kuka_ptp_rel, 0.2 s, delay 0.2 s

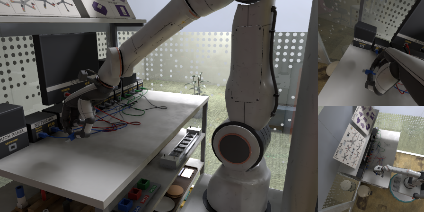R joints 7 -5 129 22 24 -19, 573 14 65, 5 27 -96, 98 -22 -1, 1, tips 26 50 154, 27 82 156, 9 64 89, -15 61 80, -31 59 72. Torso joints 442. Base. Camera -1 608 415, 40 -87 -30, -91 -42 -1

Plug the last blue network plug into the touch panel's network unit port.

PTP_REL {A1 -2.98, A2 0.98, A3 -1.06, A4 -17.26, A5 -0.30, A6 22.12}
GRIP(0.4)
